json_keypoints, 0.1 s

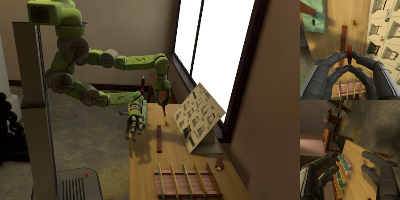R 356 -308 126, -28 -86 -42, -20 48 -85, 54, tips 18 -35 147, 18 35 147, -18 35 147, -18 -35 146. L 583 -140 209, 13 -14 -98, 96 -24 16, 4, tips 19 9 146, 18 -11 146, -18 -7 146, -18 3 145. Base. Camera 37 -1317 842, 33 84 -43, 94 -32 8
{"right": {"points": [389.5, -203.9, 176.5, 363.7, -325.4, 157.8, 348.5, -289.6, 94.4], "thumb": [18.3, -35.3, 146.9], "index": [18.4, 35.0, 146.7], "middle": [-18.4, 34.7, 146.6], "ring": [-18.4, -34.9, 146.4]}, "left": {"points": [568.0, -123.5, 326.5, 594.4, -143.3, 210.5, 571.8, -137.6, 206.8], "thumb": [18.5, 8.6, 146.4], "index": [18.4, -11.0, 146.1], "middle": [-18.4, -7.4, 146.0], "ring": [-18.4, 2.6, 144.7]}, "base": [0.0, 0.0, 0.000]}

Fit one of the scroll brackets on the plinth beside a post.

{"right": {"points": [387.0, -234.9, 194.6, 342.2, -347.3, 160.6, 346.3, -305.3, 98.8], "index": [18.4, 35.3, 147.1], "ring": [-18.4, -34.7, 146.7]}, "left": {"points": [566.1, -123.9, 325.8, 590.5, -142.3, 209.3, 571.3, -137.4, 206.3], "thumb": [18.5, -7.8, 138.2], "index": [18.4, 12.2, 134.0], "middle": [-18.4, 14.8, 133.9], "ring": [-18.4, -16.9, 133.5]}}
